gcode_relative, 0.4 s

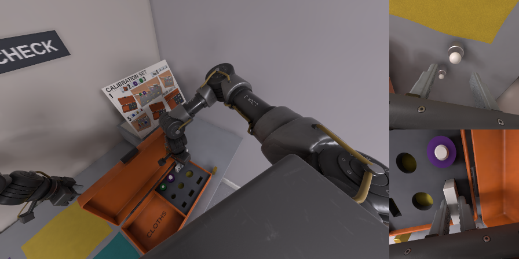R 433 -133 82, 1 0 -100, 89 45 1, 15. L 503 286 117, 11 -24 -97, 90 44 0, 56. Base. Head -30 48. Camera 119 -39 705, 58 -33 -74, -50 -87 0

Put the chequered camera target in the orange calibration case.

T1 G91 G1 X0.6 Y-0.2 Z-7.1 A0.0 B0.0 C0.0 S0.0
